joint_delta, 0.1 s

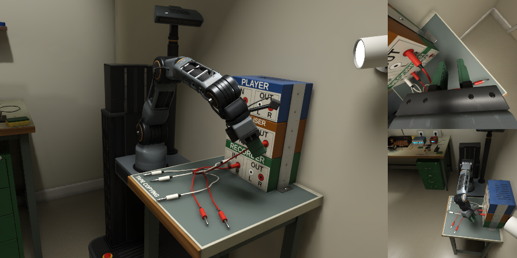R joints 5 23 78 34 65 -72, 610 43 171, 33 47 -82, 83 -56 1, 24. Torso joints 370. Base. Camera 1089 -534 431, -77 57 -28, 58 81 6

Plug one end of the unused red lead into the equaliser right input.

R507489546469387625500 B500500500
